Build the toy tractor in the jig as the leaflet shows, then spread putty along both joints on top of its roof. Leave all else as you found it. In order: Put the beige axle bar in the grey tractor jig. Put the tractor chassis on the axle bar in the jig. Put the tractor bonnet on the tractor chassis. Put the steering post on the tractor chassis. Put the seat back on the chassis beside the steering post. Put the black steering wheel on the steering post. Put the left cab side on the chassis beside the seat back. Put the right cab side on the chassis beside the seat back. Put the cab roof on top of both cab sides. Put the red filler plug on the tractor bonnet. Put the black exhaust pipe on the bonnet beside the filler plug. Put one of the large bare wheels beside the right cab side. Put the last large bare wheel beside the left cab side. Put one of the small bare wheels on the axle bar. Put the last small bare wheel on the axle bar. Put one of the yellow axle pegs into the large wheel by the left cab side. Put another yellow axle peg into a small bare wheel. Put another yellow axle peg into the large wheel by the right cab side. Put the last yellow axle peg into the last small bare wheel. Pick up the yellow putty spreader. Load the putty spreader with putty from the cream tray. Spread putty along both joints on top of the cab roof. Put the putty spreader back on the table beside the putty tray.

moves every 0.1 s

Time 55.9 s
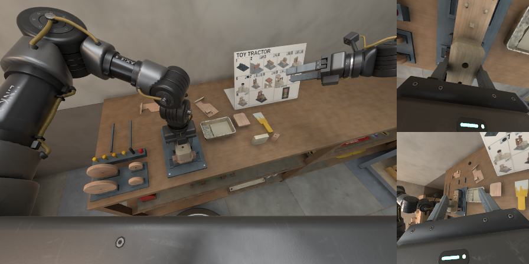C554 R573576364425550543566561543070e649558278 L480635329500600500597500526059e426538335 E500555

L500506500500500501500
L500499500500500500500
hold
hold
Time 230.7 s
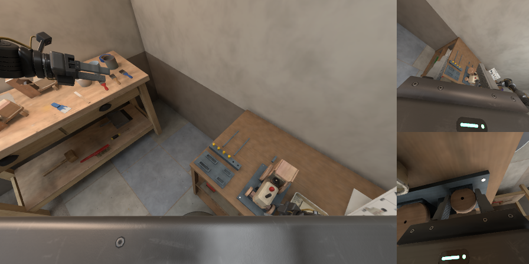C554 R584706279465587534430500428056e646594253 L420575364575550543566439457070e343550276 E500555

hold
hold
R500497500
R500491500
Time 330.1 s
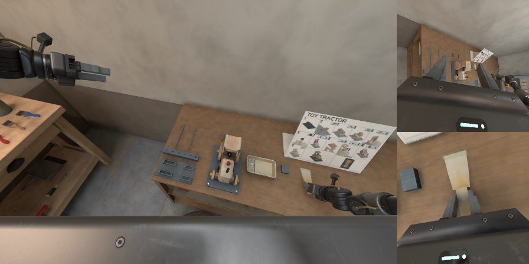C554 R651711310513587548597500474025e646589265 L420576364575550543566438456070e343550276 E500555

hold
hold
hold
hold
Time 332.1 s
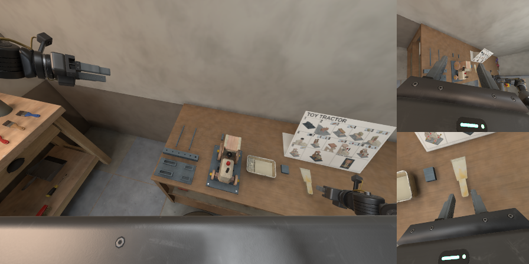C554 R647685298513587547597500474038e655566250 L420576364575550543566439456070e343550276 E500555

R498489494
R499496499
hold
hold
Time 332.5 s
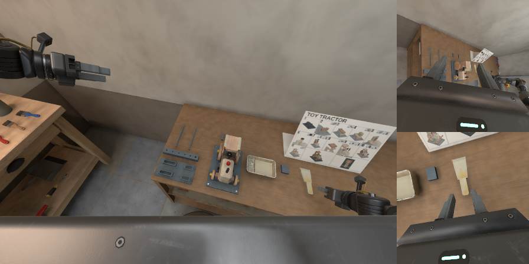C554 R647683297513587548597500474038e655564247 L420576364575550543566439457070e343550276 E500555

hold
hold
hold
hold
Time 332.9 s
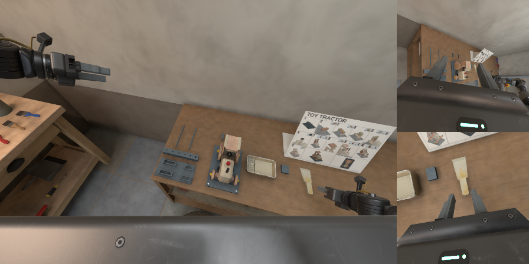C554 R647683297513587548597500474038e655564247 L420576364575550543566439456070e343550276 E500555

hold
hold
hold
hold
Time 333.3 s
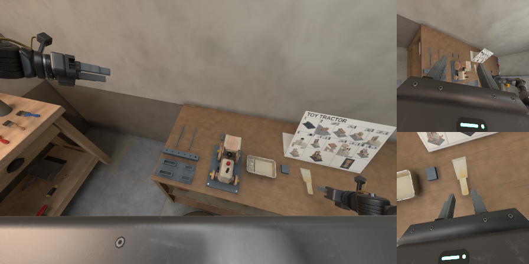C554 R647683297513587548597500474038e655564247 L420576364575550543566439457070e343550276 E500555

hold
hold
hold
hold
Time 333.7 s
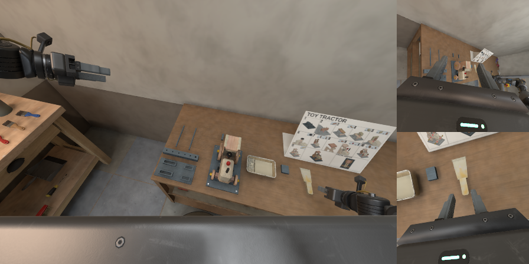C554 R647684297513587548597500474038e655564247 L420576364575550543566439457070e343550276 E500555

done
